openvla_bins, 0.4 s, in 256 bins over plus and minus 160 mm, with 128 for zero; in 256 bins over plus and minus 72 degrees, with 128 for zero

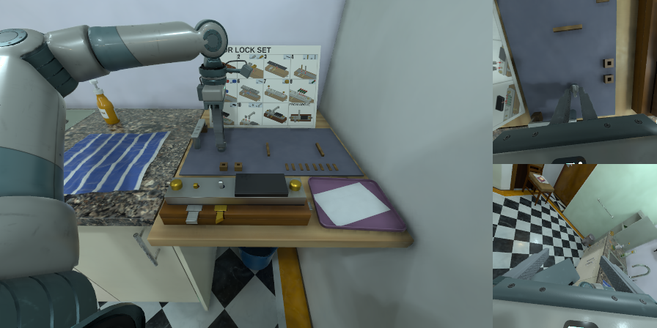R -73 97 -269, -86 42 28, -34 -90 29, 128. L -83 -83 583, 0 78 63, 3 63 -78, 21. Base. Head 22 39. Camera 349, 0 -78 -63

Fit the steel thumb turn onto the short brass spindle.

128 128 128 128 128 128 255 129 136 134 128 128 128 42 128 128 128 128 128
